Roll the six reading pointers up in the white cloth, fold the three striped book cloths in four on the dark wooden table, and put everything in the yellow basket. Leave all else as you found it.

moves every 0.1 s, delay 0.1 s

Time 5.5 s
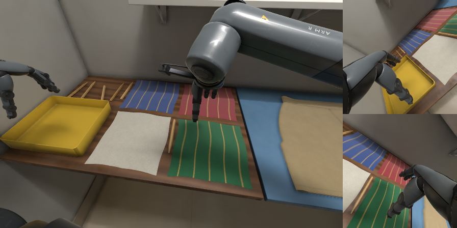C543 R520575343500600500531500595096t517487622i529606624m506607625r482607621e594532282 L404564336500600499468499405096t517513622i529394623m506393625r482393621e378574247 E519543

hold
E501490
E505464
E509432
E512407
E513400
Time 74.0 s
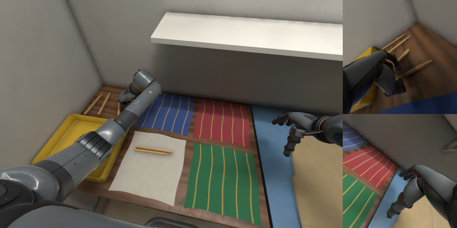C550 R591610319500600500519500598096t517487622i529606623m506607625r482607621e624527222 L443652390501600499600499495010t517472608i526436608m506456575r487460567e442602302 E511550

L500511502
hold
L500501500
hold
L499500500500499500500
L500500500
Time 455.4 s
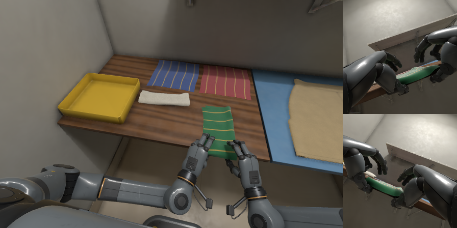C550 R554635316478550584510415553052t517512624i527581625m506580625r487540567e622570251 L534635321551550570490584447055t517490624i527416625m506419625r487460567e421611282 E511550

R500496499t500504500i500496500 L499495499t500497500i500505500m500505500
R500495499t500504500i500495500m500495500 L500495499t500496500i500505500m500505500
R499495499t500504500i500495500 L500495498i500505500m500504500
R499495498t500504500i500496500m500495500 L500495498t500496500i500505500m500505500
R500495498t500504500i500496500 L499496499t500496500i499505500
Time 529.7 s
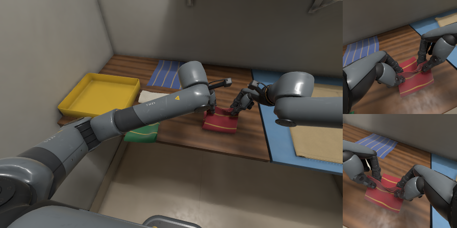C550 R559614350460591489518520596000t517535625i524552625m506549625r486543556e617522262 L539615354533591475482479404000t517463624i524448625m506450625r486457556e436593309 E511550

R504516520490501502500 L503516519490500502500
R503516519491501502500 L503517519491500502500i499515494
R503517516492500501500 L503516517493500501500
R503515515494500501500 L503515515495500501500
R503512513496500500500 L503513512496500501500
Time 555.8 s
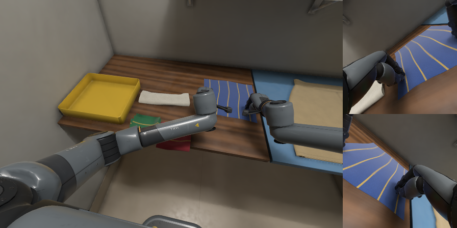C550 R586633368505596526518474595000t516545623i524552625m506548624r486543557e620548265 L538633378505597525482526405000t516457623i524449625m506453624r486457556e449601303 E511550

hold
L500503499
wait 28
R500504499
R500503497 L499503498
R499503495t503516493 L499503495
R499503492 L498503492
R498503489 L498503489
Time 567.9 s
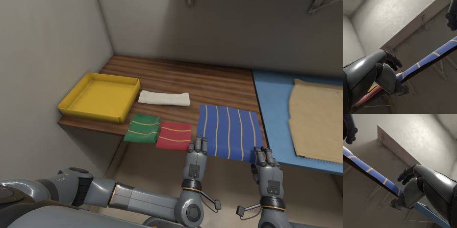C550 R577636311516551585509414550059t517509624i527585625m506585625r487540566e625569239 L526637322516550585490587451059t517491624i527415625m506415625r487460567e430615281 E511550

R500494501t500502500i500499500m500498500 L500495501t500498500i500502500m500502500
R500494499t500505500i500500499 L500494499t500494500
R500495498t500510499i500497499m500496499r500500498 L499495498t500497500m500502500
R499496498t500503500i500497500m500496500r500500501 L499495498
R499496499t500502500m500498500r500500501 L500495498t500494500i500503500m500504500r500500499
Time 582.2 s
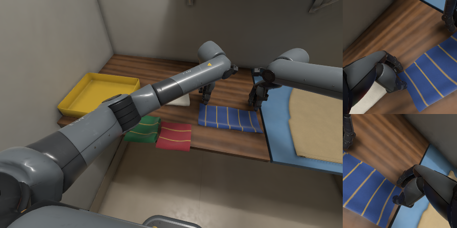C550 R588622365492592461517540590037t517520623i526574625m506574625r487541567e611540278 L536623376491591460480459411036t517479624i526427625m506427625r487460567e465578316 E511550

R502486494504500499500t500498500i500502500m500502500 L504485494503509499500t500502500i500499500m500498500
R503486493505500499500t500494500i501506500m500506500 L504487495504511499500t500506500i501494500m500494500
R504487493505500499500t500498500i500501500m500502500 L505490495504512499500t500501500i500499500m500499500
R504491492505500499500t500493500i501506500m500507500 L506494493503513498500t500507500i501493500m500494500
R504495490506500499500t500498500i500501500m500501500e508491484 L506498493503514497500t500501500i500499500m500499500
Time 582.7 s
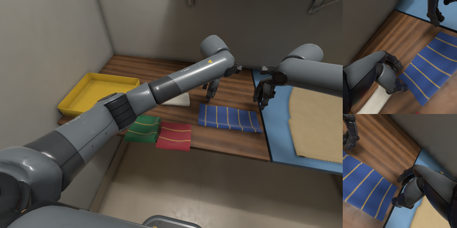C550 R590615362494595469518532593047t517515623i526579625m506579625r487541567e615536271 L539616373485594468461465415047t516485624i526422625m506421625r487460567e462578318 E511550

R504498489506500499500t500493500i501507500m500506500e509494482 L506500494504514497500t500506500i501494500m500494500
R504498489507500499500t500498500i500502500m500501500e509496481 L507500493504514497500t500501500i500499500m500499500
R504499487507500499500t500494500i501506500m500506500e509498480 L508500493503515496500t500507500i501493500m500493500
R504499486507500500500 L507500493503515496500t500502500i500498500m500498500
R504500485507500500500 L507500493503514497500t500507500i501493500m500493500
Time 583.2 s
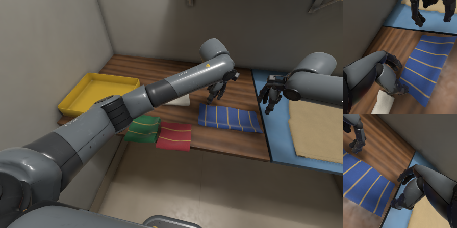C550 R592614357496598481518519596060t517508624i527585625m506585625r487541567e620533261 L543617370484596478437473427059t516491624i527415625m506415625r487460567e459580317 E511550

R504500484506500499500 L508501493503514497500t500503500i500498500m500497500
R504500484506500499500 L508501493503514496500t500508500i501493500m500492500
R504500484507500500500 L507501493504514496500t500503500i500497500m500497500
R503500484507500500500 L507501494504514496500t501508500i501492500m500493500
R503500484507500499500 L508501493503515497500t501504500i500496500m500496500
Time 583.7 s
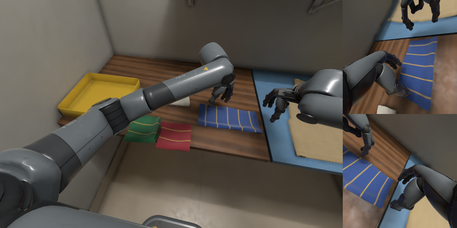C550 R594614349496600494519506598065t516506624i527587625m506588625r487541567e624533248 L547617367485598489418481446073t516498624i528408625m506408625r487460567e457582317 E511550

R503500484507500499500 L508501493503515497500t500508500i501492500m500492500
R502500485507500500500 L508501494503514496500t500504500i500497500m500496500
R502501485506500499500 L507503494501514496500t500507499i500495500m500493500
R501502485506500499500 L507504494500514496500t500503499m500496499
R501503486507500499500 L508505494501514497500t500506498i501494498m500494499
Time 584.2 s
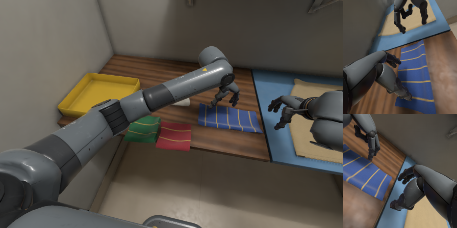C550 R596614341498600507519493598065t516506624i527587625m506588625r487541567e626533236 L551619364489599496405488470092t517508623i529399625m506399625r487460567e457583316 E511550

R502503486507500499500 L508506494501514497500t500503499i500498499m500497499
R501504485506500500500 L508508494500514496500t500504499i500496499m500496500
R501505485506500500500 L507509495500514496500
R501505485507500499500 L507510495501514497500
R500505486506499499500 L507510495501513497500
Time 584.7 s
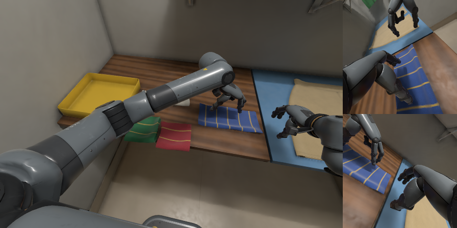C550 R597616333499598520519480596065t516506624i527587625m506588625r487541567e626533227 L556623361495600499400495497096t516513622i529396624m506393624r487460567e459583316 E511550

R500506488505499499500 L507509495500512497500
R500506489505500500500 L506508496500510497500
R501504491504500500500 L504507497500508498500
R500503493503500500500 L503506497500507498500
R499502495502500499500 L503504498500505498500
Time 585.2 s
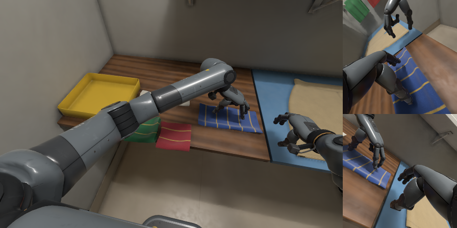C550 R597618328500596529518471594065t516506624i527587625m506588625r487541567e625532222 L559628359499600500401499517096t516513622i529396624m506393624r487460567e463583315 E511550

R500502496502500500500 L502503499500503499500
R500501498 L501502499500502500500
hold
hold
hold
L500503501
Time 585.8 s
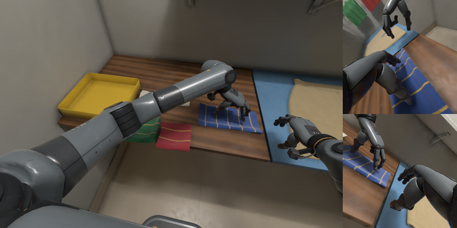C550 R597619326500595532518469593065t516506624i527587625m506588625r487541567e625531221 L560629358500600500402500521096t516513622i529396624m506393624r487460567e465583314 E511550

L500507501500499500500
L501509501500498500500
L500509501
L500505501500499500500
hold
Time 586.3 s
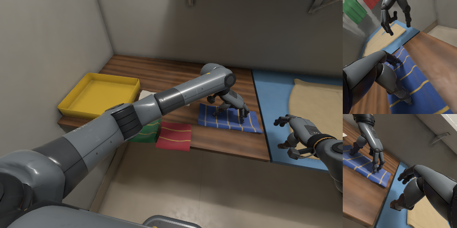C550 R597619326500595532518469593065t516506624i527587625m506588625r487541567e625531221 L560633359500600500402500519096t516513622i529396624m506393624r487460567e466584314 E511550

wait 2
L500501500
L500503500
L500504500
L499503500
L499503500
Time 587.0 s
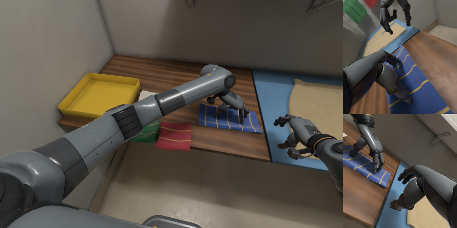C550 R597619326500595532518469593065t516506624i527587625m506588625r487541567e625531221 L560634359500600500402500519096t516513622i529396624m506393624r487460567e466584313 E511550

L499504500
L500505500t501500500
hold
L499504500
hold
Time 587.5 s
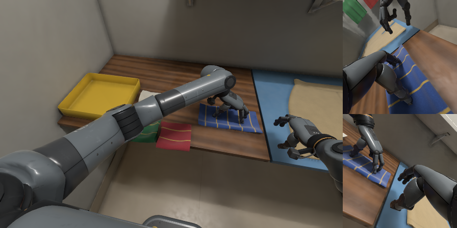C550 R597619326500595532518469593065t516506624i527587625m506588625r487541567e625532221 L561634359500600501402500519096t517514622i529396624m506393624r487460567e466584314 E511550

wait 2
L498504500500499500500t501499500
L498505501499498500500
L498505501499496500500
L498505500499494500500t502499501m500500501
L497505500499493500500
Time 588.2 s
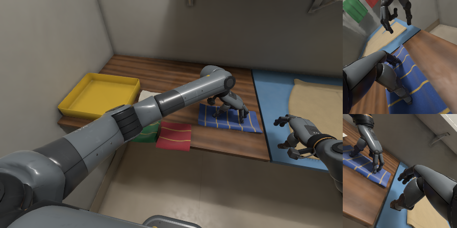C550 R597619326500595532518469593065t516506624i527587625m506588625r487541567e625532221 L560634359500600501401500516096t516513621i529396624m506393624r487460567e466585314 E511550

L497505500499491500500
L497505499499489500500t503499500
L496505499499488500500
L496505499499487500500
L496505499499486500500m500501500
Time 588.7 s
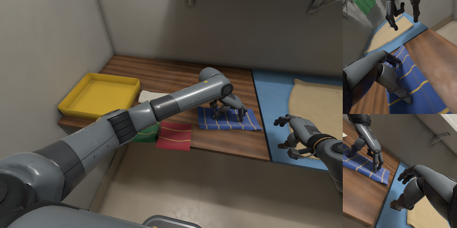C550 R597619326500595532518469593065t516506624i527587625m506588625r487541567e625531221 L559634359501600500400501500096t517512622i529396624m506392625r487460567e461588312 E511550

L497505498499485501500
L497506498499485501500t502501499
L497505498499485500500t501503498
L497505498499485500500t501505497m500502500
L498505497499485501500
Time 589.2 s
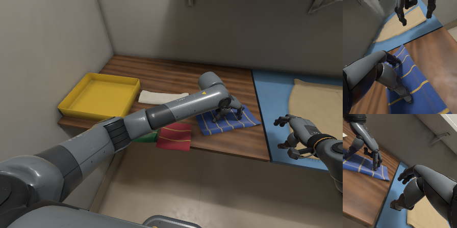C550 R597619326500595532518469593065t516506624i527587625m506588625r487541567e625531221 L558634358501600500403501474096t518513621i529396624m506392624r487460567e457593310 E511550

L498505496499485501500
L498505495499486501500t500501500m500503501
L497505494499486501500t499498503m500504502
L497506494499485502500t499496503m500505502
L497506494499485502500
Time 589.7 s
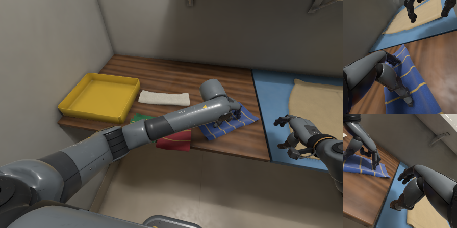C550 R597619326500595532518469593065t516506624i527587625m506588625r487541567e625531221 L558634355502600501413502450096t517517619i529396624m506390624r487460567e456599305 E511550

L497507494499485501500t501495501m500506501
L498507493498485501500t501495501m500506502
L497506493498485501500t502495501m500506502
L496506493499485501500t502498501m500507502
L495507493499485501500t502502500m500508502
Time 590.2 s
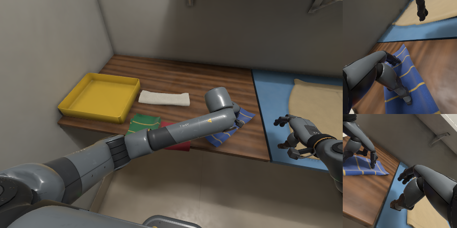C550 R597619326500595532518469593065t516506624i527587625m506588625r487541567e625531221 L557634352502600501430502429096t516513621i529396624m506390624r487460567e457603301 E511550

L495507493498486502500t501505498m500508501
L495507493498486502500
L494507493498485501500
L494506493498485501500t500498502m500508502
L494506494498486502500t500497503
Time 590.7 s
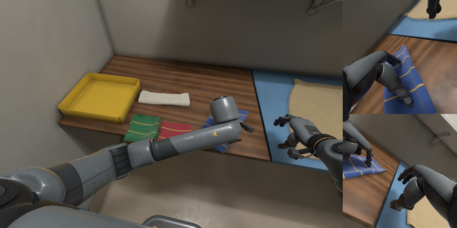C550 R597619326500595532518469593065t516506624i527587625m506588625r487541567e625531221 L556634348502600502450503413096t517517619i529396624m506392624r487460567e459607296 E511550

L494506494497486502500t500496502m500508502
L494507495497487502500t501497501
L495507495498489501500t501497501
L495507496498490501500
L496507497497492501500
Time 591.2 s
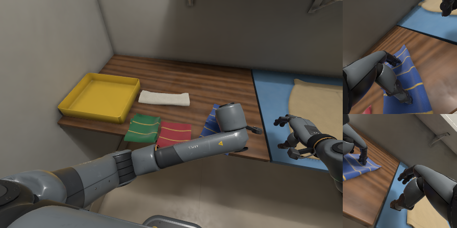C550 R597619326500595532518469593065t516506624i527587625m506588625r487541567e625531221 L553634345501600503471503404096t516513621i529396624m506394625r487460567e462609292 E511550

L497507497497493501500m500505501
L497507498498495501500t501500500
L497507499498496501500m500504501
L497506499
hold
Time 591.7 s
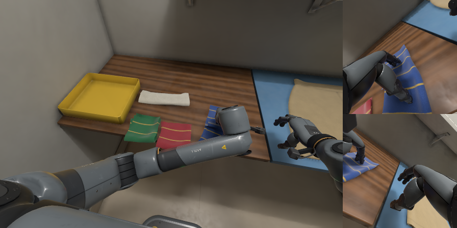C550 R597619326500595532518469593065t516506624i527587625m506588625r487541567e625531221 L553634344501600503481503402096t517512622i529396624m506395625r487460567e464609291 E511550

Lt501500500
Lt501501500m500503502
hold
Lm500503501
hold
hold
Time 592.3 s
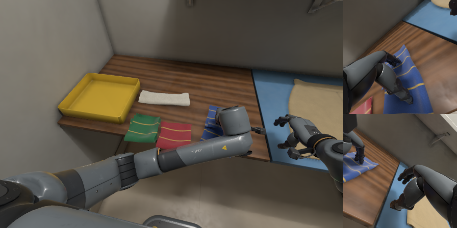C550 R597619326500595532518469593065t516506624i527587625m506588625r487541567e625531221 L552634344501600503481503402096t518513622i529396624m506394625r487460567e464609290 E511550

L498505500499499501500m500503501
L498503500502499500500
L498502499505499499500m500502501
L498501498507499499500t499499500m500499500
L499502498506498499500m500497499
L499504498504496500500t498499500
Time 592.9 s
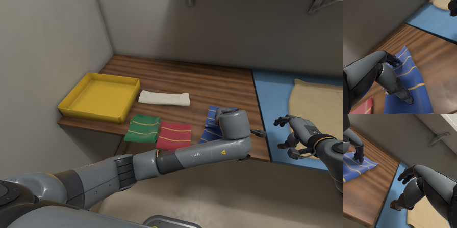C550 R597619326500595532518469593065t516506624i527587625m506588625r487541567e625531221 L552633343502600509482510402096t518513622i529396624m506396626r487460567e463610290 E511550

L499505497502495500500
L500505496502493500500
L500505495501492501500
L500505494501491501500
L501505495501491501500t502501500
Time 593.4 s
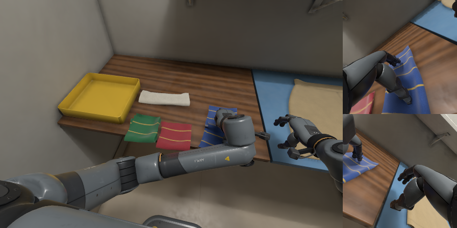C550 R597619326501595532518469593065t516506624i527587625m506588625r487541567e625531221 L552632342501599513493513401096t515512622i529396624m506393625r487460567e465610288 E511550

L501504495501491501500
L501504496501492500500t503500500
L501504496501493500500
L500504497501495501500t504500501
hold
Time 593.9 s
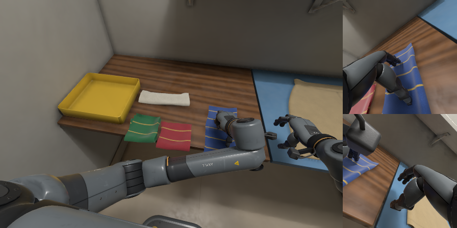C550 R597619326500595532518469593065t516506624i527587625m506588625r487541567e625531221 L552632339499599513507513401096t515514621i529396624m506393625r487460567e470610286 E511550

L500504499501499500500
Lt504499501
hold
Lt503498501
L501504500
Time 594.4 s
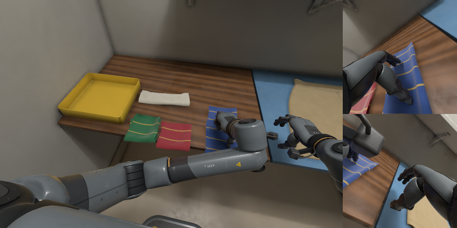C550 R597619326500595532518469593065t516506624i527587625m506588625r487541567e625531221 L552632339498599513509513401096t517514622i529396624m506393625r487460567e471610285 E511550

R500500500 L501503500t502498501
R499500499 L501499500e499498504
R497501497501499500500 L500494500t501497501i500501500e498496508
R495501494503499500500 L499493499502500500500t500497501i500499500m500501500e496496508
R493500492504500500500 L499493497503501499500t498498501i500501500m500503500e494498507
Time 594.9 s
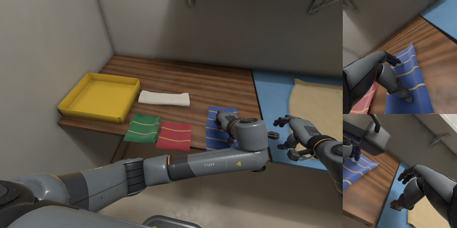C550 R596619325500594533517468593065t516506624i527587625m506588625r487541567e625531220 L552631339498599513509513401096t519511623i529398625m506393625r487460567e470609287 E511550

R491500489505500500500 L499492495503503498500t498497501i500499500m500502500r500500499
R489501488506499500500 L498490494504504498500t499491502i500503501m500505500r500500497
R487502487507499500500 L497490492506504498500t499498501i500498500m500500499r500500499
R487502487507499500500 L496490490507505497500t500494501i500501500m500502500
R486502487507499500500 L493490489507505495500t500502499i500499499m500502500r500500502
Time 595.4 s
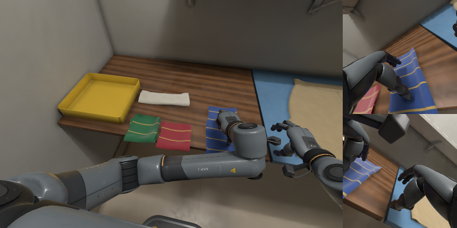C550 R590619319500590543517457589065t516506624i527587625m506588625r487541567e625531219 L552626336503598522504521402091t517506624i528400625m506397624r487460565e466610288 E511550

R485502488507499500500t500501500i500499500m500499500 L491491488508505495500t500498501i500499500m500504501r500500501
R485502488507498501500 L490493488509506495500t500502500m500503500r500500501
R486503488507498501500 L490494488509506495500t500500501m500501500
R485504488507498501500 L490496488509505495500t500494501i500502500m500504500r500500498
R484505488507498501500 L489497488509505495500t500499499i500502499r500499500e474501500
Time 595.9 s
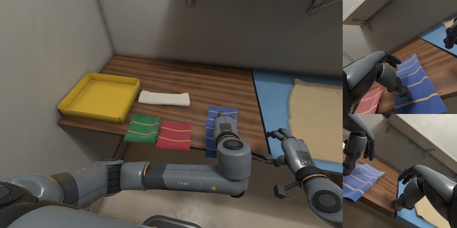C550 R582619313498583555515446583063t517507624i527587625m506587625r487541567e625533219 L547621330515592536496537407088t517505624i528400625m506400625r487460567e454613287 E511550

R485506489507498501500 L489499487508505495500t500499499i500502499m500503500r500500501e473500501
R485507490507498501500 L490500487508505495500t500500499i500502499m500503500r500500501
R485507490507498501500 L491501487509505495500t500499500i500501500m500502500
R485507491507498501500t500501500i500501500 L490502486509505495500t500493501i500503501m500505500r500500498
R485507493507498501500i500499500m500499500 L490504485509505495500t500498500i500503500m500502500r500501500
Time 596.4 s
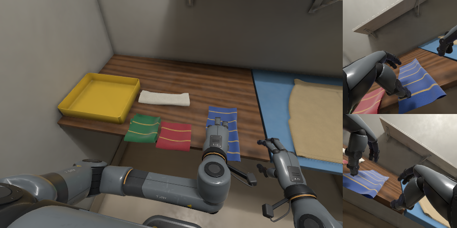C550 R574622307494575566513435575063t517507624i527587625m506587625r487541567e627540223 L542621323528583548491552415080t517501624i528404625m506405625r487460567e440613287 E511550

R484507495507498501500 L490504486509505495500t500497500i500502500r500500499
R484508497507497501500e502521515 L490505487509505495500t500492500i500505500m500503500r500500498
R485508498507497501500i500501500e501520516 L491505488509505496500t500498500i500502500r500500501
R484508499507497501500i500499500 L493506489510505496500i500501500m500502500r500500501
R484508498507497502500 L493507490510505496500t500495500i500503500m500504500r500500499e486493504
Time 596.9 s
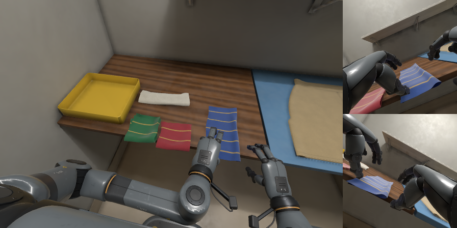C550 R565626305489565575512426566062t517508624i527586625m506586625r487541567e628552230 L537623315540571558488567427068t517494624i528409625m506410625r487460566e428612285 E511550

R485509498507497502500i500499500 L493511491510504496500t500500499m500502500r500500501e489493503
R486510500507496501500i500501500 L494513493510503496500t500497500i500501500m500503500r500499500e492495501
R488511501507496501500i500500499 L495517494510503496500t500501500i500500499r500500502e495498500
R491511502507497501500 L496519496510503496500t500498500i500503500m500503500e498499501
R494511504507497500500i500499500 L498518499509502497500e502500502
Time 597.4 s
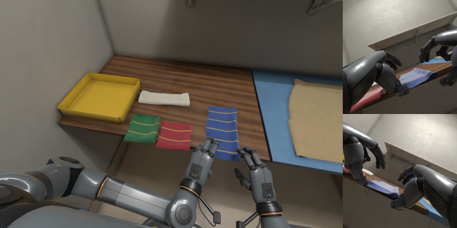C550 R558631305483554583510418556061t517508624i527585624m506586625r487541567e626564237 L534629311549555567489581442064t517493624i527411625m506413625r487460567e423609286 E511550

R495511506506497500500 L500516502508501498500t500497500i500502501r500500499
R497510506505498501500 L501514505506500499500t500490499i500504500m500506499r500500497
R498508506504498501500 L501511507505500499500t500498500i500500499m500501500r500500499
R499506505503499500500 L501507507504500499500t500493499i500504499m500504499r500500499
R500504503 L501505505503500500500t499506500i500499500m500497500r500500502
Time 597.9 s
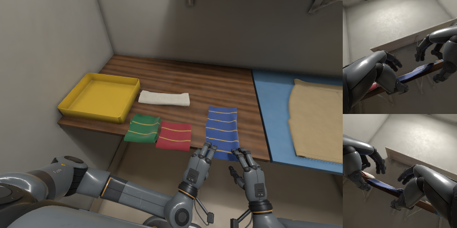C550 R556636309479545587509412547061t517508624i527585625m506586625r487541567e624573242 L534636313552544573491588453053t517486624i527415625m506418624r487460565e425610287 E511550

R500502501501500500500
hold
hold
hold
R500500502 L500500502500500499500
R500500504 L500500503
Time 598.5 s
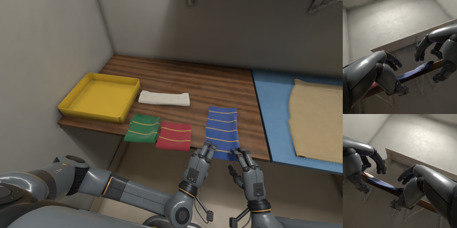C550 R556636309479543587509412546061t517508624i527585625m506586625r487541567e623574242 L535637314552543574491589455060t516491623i527415625m506415624r487460567e426610287 E511550

R501499506501499500500 L501500505
R502499508 L501500508500499500500
R502499512 L502500512
R502498514 L503499513
R502496510 L502496509
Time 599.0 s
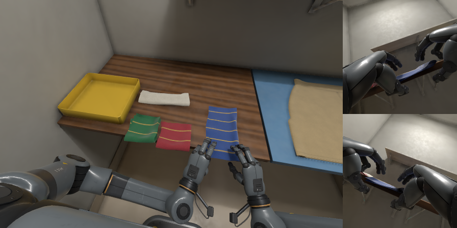C550 R556636313478543588508411545061t517508624i527585625m506586625r487541567e623574244 L535637318552542574492589455060t516491623i527415625m506415624r487460567e427610288 E511550

R501495503t500503500i500498500m500497500 L500494503t501498500i500502500m500502500
R500494499t500504500m500498499 L499494500t501495500i500501500
R499495498t500509500i500496500m500496499r500500498 L500495499t501490500i500504500m500504500r500500497
R499496499t500504500i500496500m500496500r500499500 L500496499t500497500i500504500r500500499
R500496499t500504500i500497500m500497500r500500499 L500496499t500497500i500502500
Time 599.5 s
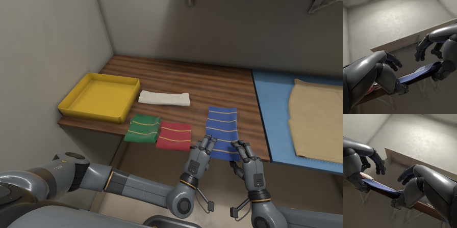C550 R557634315478543588508411545055t517512624i527583625m506583624r487541566e623572244 L536635321552542574492589455054t517487623i527416625m506417624r487460566e426609290 E511550

R500496499t500501500r500500501 L499496498t500491499i500505499m500505499r500500499
R500496498t500503500i500495500m500495500 L499496498t500488499i500506499m500506499r500500497
R499496498t500504500 L500497499t501484497i499509499m500509498
R499497499t500504500i500495500m500495500 L500497499t500500501i500503501m500502501r500500502
R500498500t500504500i500496500m500495500 L500497500t499502500i500499500m500499501
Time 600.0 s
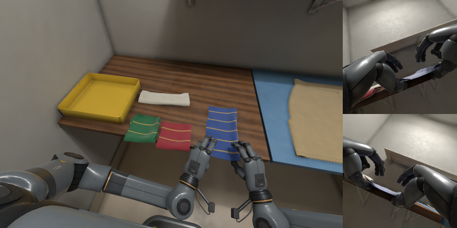C550 R556631315478543588508411545044t517517624i526577625m506577624r487540566e624571243 L536633320552543574492589455036t517477623i526425624m506425623r487460563e426609289 E511550

R500498499t500502500i500498500m500499500 L500497500t499498500i500501500m500501501r500500502
R500498499t500508499i500495499m500496499r500500498 L500498499t500489498i500506499m500505499r500499498
R500498498t500503500i500495500m500496500r500500501 L500498498t501488498m500506499r500500497
Rt500504500r500500501 Lt501485496i499508499m500507498r500500497e501498503
R499500499t500502500i500496500m500496500r500500501 L500500500t501489497m500505499r500500497
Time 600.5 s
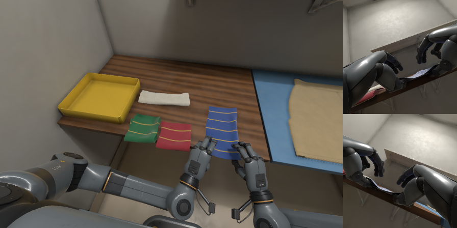C550 R556630314478543588508411545030t517524623i526570624m506571624r487540566e624570242 L535631319551542574492589455022t518469622i526431624m506430623r487459563e426608290 E511550

R499501499t500503500i500496500m500496500 L500501499t501491498i500506499m500506499r500500497
Rt500504500i500495500m500496500 Lt499511504i500498501m500498502r500500505
R500500498i500496500m500496500 L499500498t499508504i500500501m500501502
Rt500503500i500495500m500496500 Lt499506503i500500501m500501502r500500505
R500501499t500503500i500496500m500496500 L500501499t499499501m500504501
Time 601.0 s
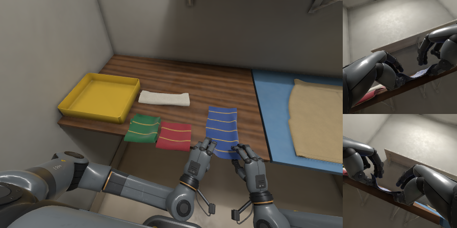C550 R556631313478543588508411545021t517527623i525564625m506566624r487540567e624570242 L535632318552542574492589455018t517468623i525434624m506433624r487460565e426608290 E511550

R500501499t500504500i500495500m500496500 L500501499t500496500i500503500m500505500
R499501498t500504500i500496500m500496500 L500501498t500496500i500503500m500505500
R499501498t500504500i500495500m500496500 L499501498t500496500i500503501m500505500
R500502499t500504500i500495500m500496500 L500502499t500496500i500503500m500505500
R500502499t500504500i499495500m500496500 L500502499t500496500i500504500m500505500
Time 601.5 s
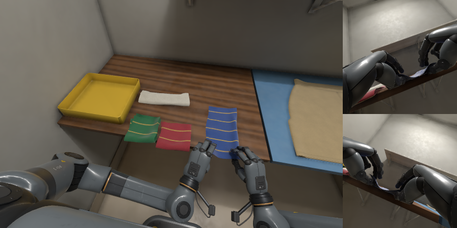C550 R556631313478543588508411545010t517532623i524558625m506560624r487540567e624571242 L535632317552542574492589455009t517465623i525438624m506440625r487460567e426609289 E511550

Rt500504500i499494500m500495500 Lt500496500i499505500m500505500
Rt500504500i499494500m500495500 Lt500496500m500505500
Rt500504500i499494499m500495500 Lt500496500i500505500m500506500
Rt500505500m500495500 Lt500495500i499506500m500506500
Rt500502500m500495500 Lt500494500i499507500m500506499
